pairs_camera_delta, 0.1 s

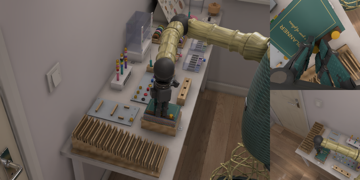R 113 93 1415, -1 77 63, 26 61 -75, 13. Base. Camera 1091, 1 -77 -64

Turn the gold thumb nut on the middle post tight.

position x=+0 y=+1 z=+1 rotation rx=-0.3 ry=+20.1 rz=+16.5 grip=-13 | base forward=+0 left=+0 turn_left=+0.0
